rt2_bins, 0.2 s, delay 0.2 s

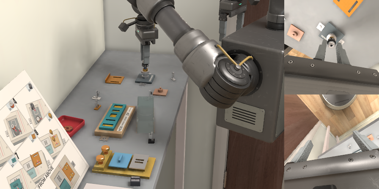R 273 -160 1051, 0 0 -100, 0 100 0, 110. L 535 -18 942, 0 0 -100, 78 -62 0, 26. Base. Camera -437 1256 1562, 55 -71 -43, -79 -61 -1

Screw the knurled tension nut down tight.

0 128 128 128 128 128 128 0 128 128 128 128 128 213 194 128 128 128
